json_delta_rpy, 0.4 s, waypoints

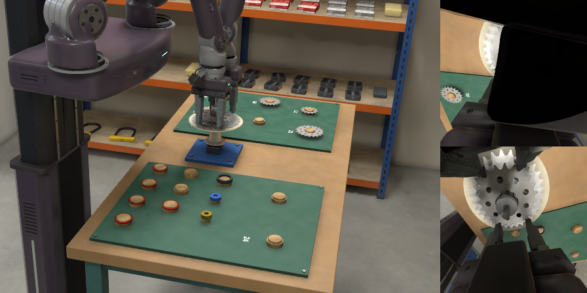R 243 170 121, 1 -7 -100, 100 -1 1, 50. L 243 284 116, 3 -5 -100, -100 -1 -3, 49. Base. Camera 757 -1353 793, -27 86 -42, 95 32 4

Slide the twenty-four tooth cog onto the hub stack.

{"right": {"position": {"x": 0.8, "y": -2.7, "z": 1.8}, "rotation": {"roll": 3.9, "pitch": 0.5, "yaw": 0.0}, "grip": 0.70}, "left": {"position": {"x": -2.5, "y": 7.6, "z": -0.9}, "rotation": {"roll": 2.6, "pitch": 1.0, "yaw": -0.4}, "grip": 0.70}, "base": {"forward": 0.0, "left": 0.1, "turn_left": 0.0}}
